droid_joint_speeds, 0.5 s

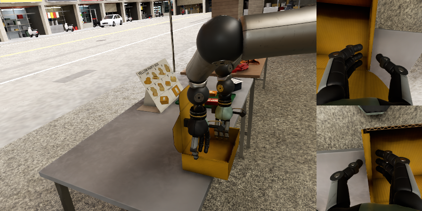R joints 80 26 -113 93 -60 -10 65, 492 -121 44, 1 4 -100, -1 100 4, 31, tips 0 -25 144, 23 23 146, 0 24 146, -23 24 146. L joints 91 23 -118 91 -63 -1 68, 533 136 101, 2 3 -100, 0 100 3, 32, tips 0 26 145, 23 -24 147, 0 -24 147, -23 -24 147. Torso joints 839. Base. Camera 297 831 614, 45 -80 -39, -89 -45 -9

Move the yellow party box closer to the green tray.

[0.09, -0.13, 0.04, -0.24, -0.14, 0.15, -0.07, 0.81, 0.000, 0.006, 0.000, 0.000, -0.009, 0.000, 0.000, -0.008, 0.000, 0.000, -0.008, 0.000, -0.13, -0.03, -0.04, -0.12, 0.09, -0.06, -0.07, 0.82, 0.000, -0.010, 0.000, 0.000, 0.012, -0.001, 0.000, 0.011, -0.001, 0.000, 0.010, 0.000, 0.000, 0.000, 0.000, 0.000]
